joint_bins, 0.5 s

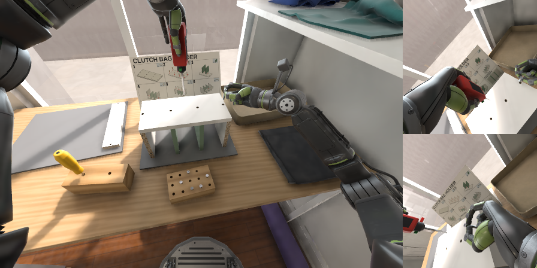R joints 48 40 -37 99 75 -43 83, 583 -79 224, 7 98 -16, 95 -12 -28, 0, tips 18 36 106, 24 50 107, 7 46 63, -10 43 56, -22 42 51. L joints 117 20 -86 68 86 -82 42, 593 65 373, -1 -3 -100, -99 15 0, 36, tips 19 -22 124, 21 -73 126, 4 -72 125, -13 -66 122, -27 -68 109. Torso joints 358. Base. Head 0 47. Camera 103 -1 526, 68 0 -74, 0 -100 0

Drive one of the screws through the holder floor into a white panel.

131 128 127 127 127 122 133 0 128 128 128 128 128 128 128 128 128 128 128 128 128 128 128 128 128 128 128 128 128 128 55 128 128 128 128 128 128 128 128 128 128 128 128 128 128 128 128 128 128 128 128 128
